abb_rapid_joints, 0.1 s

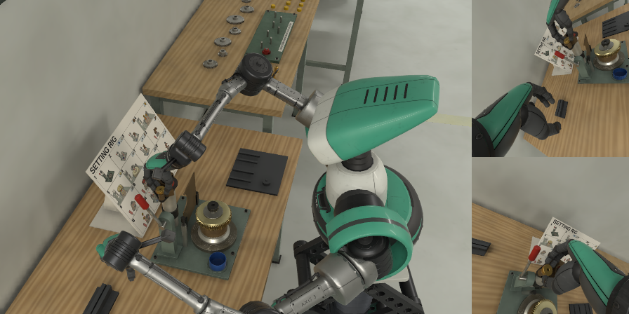R joints 125 22 -106 93 79 -92 102, 551 -62 310, 0 0 -100, 82 -57 0, 24, tips 14 28 124, 23 66 125, 6 66 125, -10 42 56, -22 42 51. L joints 79 35 -36 71 82 -95 -37, 600 203 312, 0 0 -100, -43 90 0, 40, tips 15 -20 125, 24 -74 126, 7 -75 125, -10 -40 66, -21 -39 60. Torso joints 241. Base. Camera 350 922 1321, 0 -74 -67, -100 0 1
T_ROB_R: MoveAbsJ [125.3,21.9,-105.8,92.9,79.3,-92.1,102.1], vmax, fine, tool0;
T_ROB_R: g_MoveTo 23.5;
T_ROB_R: Set_thumb [14.0,27.5,124.2];
T_ROB_R: Set_index [23.4,66.5,125.1];
T_ROB_R: Set_middle [6.4,65.6,125.4];
T_ROB_R: Set_ring [-9.8,41.8,56.2];
T_ROB_R: Set_little [-21.9,41.6,50.7];
T_ROB_L: MoveAbsJ [78.9,34.6,-35.8,71.1,82.2,-94.6,-37.2], vmax, fine, tool0;
T_ROB_L: g_MoveTo 39.8;
T_ROB_L: Set_thumb [15.1,-19.7,124.8];
T_ROB_L: Set_index [23.7,-74.5,125.6];
T_ROB_L: Set_middle [6.6,-74.5,125.4];
T_ROB_L: Set_ring [-9.7,-40.2,65.8];
T_ROB_L: Set_little [-21.2,-38.6,59.5];
Set_torso [240.9];
Set_base [0.0,0.0,0.0];

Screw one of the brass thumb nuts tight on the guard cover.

T_ROB_R: MoveAbsJ [124.0,32.7,-103.8,101.4,76.3,-76.0,76.3], vmax, fine, tool0;
T_ROB_R: g_MoveTo 23.6;
T_ROB_R: Set_thumb [14.0,26.5,124.2];
T_ROB_R: Set_index [23.4,65.0,125.1];
T_ROB_R: Set_middle [6.4,65.8,125.4];
T_ROB_R: Set_ring [-9.8,41.8,58.2];
T_ROB_R: Set_little [-21.9,40.6,51.7];
T_ROB_L: MoveAbsJ [78.8,34.6,-35.9,71.1,82.2,-94.5,-37.3], vmax, fine, tool0;
T_ROB_L: Set_thumb [15.2,-19.8,124.8];
T_ROB_L: Set_middle [6.6,-75.0,125.6];
T_ROB_L: Set_ring [-9.8,-40.3,65.9];
T_ROB_L: Set_little [-21.0,-38.6,59.5];
Set_torso [241.8];
Set_base [0.1,0.0,0.0];
